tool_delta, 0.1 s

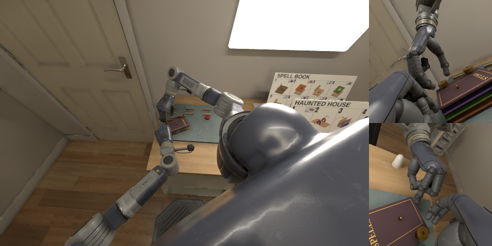R -91 546 470, -1 100 0, -54 -1 -84, 43, tips 15 18 124, 24 76 125, 6 76 125, -10 40 66, -21 39 60. L -93 573 393, -8 76 64, 30 63 -71, 0, tips 21 -44 80, 18 -46 124, 6 -43 74, -10 -40 66, -22 -39 60. Base. Head -41 52. Camera 627, 0 79 62, 100 0 0

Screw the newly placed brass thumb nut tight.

R502498507500500500493t500506500i500494500m500494500r500500500l500500500 L500500500500500500501t500500500i500499501m500500500r500500500l500500501 B500500500 E500500
